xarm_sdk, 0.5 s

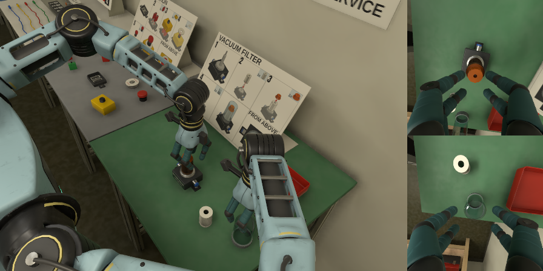R 443 -264 131, 0 0 -100, 100 8 0, 58, tips 19 -37 131, 19 37 131, -19 37 131, -19 -37 131. L 463 -32 112, 0 0 -100, 99 14 0, 34, tips 18 25 131, 19 -25 131, -19 -23 131, -19 23 131. Base. Camera 105 -465 762, 48 52 -71, 75 -66 2
right.set_servo_cartesian([442.9, -264.2, 131.1, 179.9, -0.1, 94.8])
right.set_gripper_position(444)
right.move_thumb(19.0, -37.4, 130.8)
right.move_index(18.6, 37.1, 130.9)
right.move_middle(-18.6, 37.2, 130.8)
right.move_ring(-18.6, -37.3, 131.1)
left.set_servo_cartesian([463.4, -31.9, 111.9, 179.9, -0.3, 98.0])
left.set_gripper_position(256)
left.move_thumb(18.2, 25.1, 131.0)
left.move_index(18.6, -24.7, 131.0)
left.move_middle(-18.6, -23.5, 131.1)
left.move_ring(-18.6, 23.2, 131.0)
base.move(0.0, 0.0, 0.0)

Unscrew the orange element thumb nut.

right.set_servo_cartesian([443.0, -264.0, 131.1, 179.9, -0.1, 94.8])
right.set_gripper_position(445)
right.move_thumb(19.0, -37.6, 130.8)
right.move_middle(-18.6, 37.3, 130.8)
left.set_servo_cartesian([443.9, -21.8, 112.0, 179.9, -0.2, 22.1])
left.set_gripper_position(252)
left.move_thumb(18.2, 24.9, 131.0)
left.move_index(18.6, -24.4, 131.0)
left.move_middle(-18.6, -24.4, 131.2)
left.move_ring(-18.6, 24.8, 130.7)
base.move(0.0, -0.1, 0.0)
